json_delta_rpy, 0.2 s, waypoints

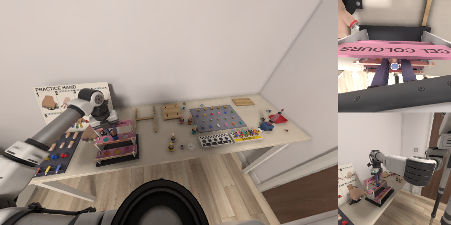R 645 219 137, 0 0 -100, 29 -96 0, 23. Base. Head -10 45. Camera 250 -14 627, 70 -12 -71, -17 -98 0

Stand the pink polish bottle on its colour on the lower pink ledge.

{"arm": {"position": {"x": -0.1, "y": 0.0, "z": 1.2}, "grip": 0.19}, "base": {"forward": 0.1, "left": -0.3, "turn_left": 0.0}, "head": {"pan": -0.3, "tilt": 0.1}}
